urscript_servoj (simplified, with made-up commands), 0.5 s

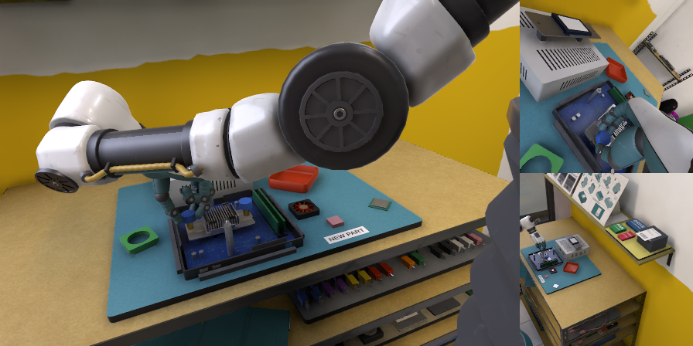R joints 40 -4 45 -33 -106 123, 503 -297 69, 0 0 -100, -56 -83 0, 18, tips 14 30 124, 24 62 125, 6 63 125, -10 40 63, -21 39 57. Torso joints 455. Base. Camera 234 118 356, 28 -86 -42, -96 -27 -7
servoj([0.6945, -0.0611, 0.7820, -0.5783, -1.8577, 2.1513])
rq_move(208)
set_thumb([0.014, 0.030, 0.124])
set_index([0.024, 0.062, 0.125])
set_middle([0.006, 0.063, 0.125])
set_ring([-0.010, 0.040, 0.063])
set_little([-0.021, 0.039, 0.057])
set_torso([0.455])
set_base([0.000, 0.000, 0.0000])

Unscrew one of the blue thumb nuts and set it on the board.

servoj([0.3291, -0.0582, 1.3646, -0.6426, -1.4231, 1.1460])
rq_move(249)
set_thumb([0.016, 0.044, 0.120])
set_index([0.023, 0.055, 0.124])
set_middle([0.006, 0.056, 0.123])
set_ring([-0.010, 0.041, 0.058])
set_little([-0.021, 0.040, 0.053])
set_base([0.000, 0.000, -0.0001])
